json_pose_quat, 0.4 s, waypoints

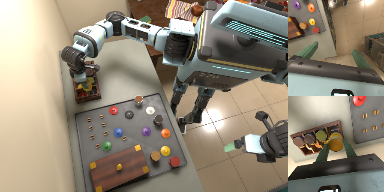R 210 -677 155, 0 0 -100, 92 39 0, 47. L 480 20 356, 0 -1 -100, 0 100 -1, 110. Base. Camera 633 -360 946, -45 0 -89, -15 99 8
{"right": {"position": [0.210, -0.677, 0.155], "rotation": [0.000, 0.554, 0.832, 0.001], "gripper": 0.047}, "left": {"position": [0.480, 0.020, 0.356], "rotation": [0.001, -0.001, 1.000, -0.003], "gripper": 0.110}, "base": [0.000, 0.000, 0.000]}

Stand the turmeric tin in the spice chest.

{"right": {"position": [0.170, -0.741, 0.141], "rotation": [-0.001, 0.538, 0.843, -0.002], "gripper": 0.037}}
